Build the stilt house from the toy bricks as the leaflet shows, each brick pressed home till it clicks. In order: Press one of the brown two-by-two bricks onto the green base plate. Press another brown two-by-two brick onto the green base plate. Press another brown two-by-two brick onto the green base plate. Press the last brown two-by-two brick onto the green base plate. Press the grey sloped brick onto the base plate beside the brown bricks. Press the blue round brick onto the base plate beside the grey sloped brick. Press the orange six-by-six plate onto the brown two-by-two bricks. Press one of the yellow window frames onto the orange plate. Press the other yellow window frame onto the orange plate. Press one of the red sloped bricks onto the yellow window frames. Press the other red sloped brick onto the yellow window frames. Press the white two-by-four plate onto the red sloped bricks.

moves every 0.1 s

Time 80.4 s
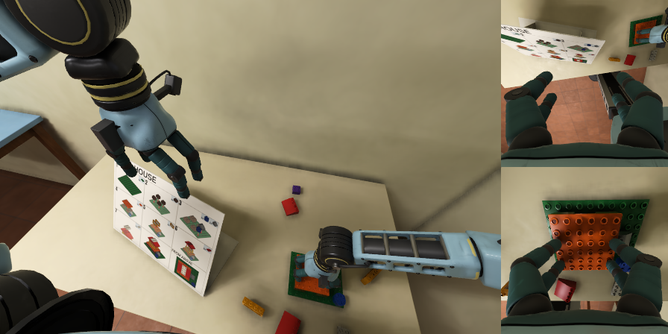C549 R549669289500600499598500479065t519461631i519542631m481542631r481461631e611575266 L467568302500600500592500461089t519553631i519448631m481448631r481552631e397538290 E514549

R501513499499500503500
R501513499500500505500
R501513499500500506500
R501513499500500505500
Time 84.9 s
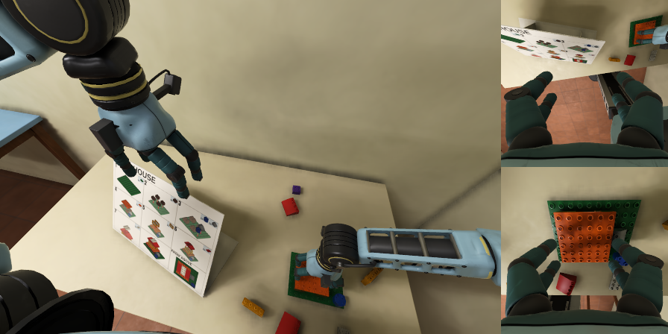C549 R549664288500600500598500479076t519454631i519546631m481546631r481453631e612572264 L467568302500600500592500461089t519553631i519448631m481448631r481552631e396538289 E514549

R513497500500506500500t500512500i500488500m500488500r500512500
R526495500500512500500
R540491501500518500500t500512500i500488500m500488500r500511500e524486474
R548490501500522500500t500503500r500507500
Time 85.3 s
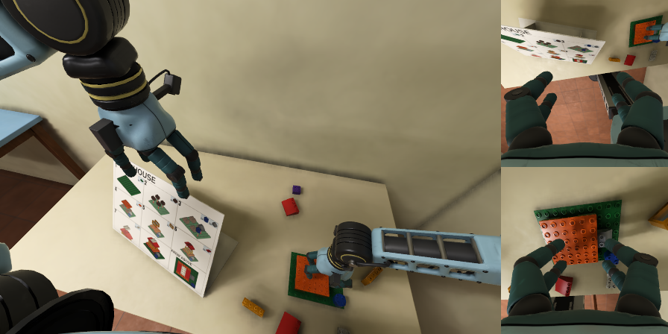C549 R557662288500600500594500467053t519466631i519535631m481535631r481464631e616570260 L467568302500600500592500461089t519553631i519448631m481448631r481552631e396538289 E514549

R552489501500524500500t500508499i500489498m500489498r500511498
R554489501500525500500t500505500i500496500m500496500r500504500
R555489501500525500500i500493499m500493499r500507499
R555489501500525500500t500514497i500479495m500479495r500521495
